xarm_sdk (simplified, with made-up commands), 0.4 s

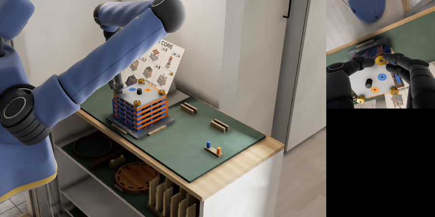R 532 139 171, 1 0 -100, 18 98 0, 22, tips 0 -26 157, 15 14 160, -15 24 161. Camera -184 -1652 1247, 40 75 -52, 89 -46 0
arm.set_servo_cartesian([532.4, 139.2, 170.8, -179.8, 0.5, 169.7])
arm.set_gripper_position(125)
arm.move_thumb(0.0, -25.6, 157.3)
arm.move_index(15.2, 14.1, 160.0)
arm.move_middle(-15.2, 24.5, 161.1)

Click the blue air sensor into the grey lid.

arm.set_servo_cartesian([566.8, 85.8, 197.2, -180.0, 0.2, 184.2])
arm.set_gripper_position(135)
arm.move_thumb(0.0, -25.4, 157.8)
arm.move_index(15.2, 22.0, 160.0)
arm.move_middle(-15.2, 22.5, 161.0)
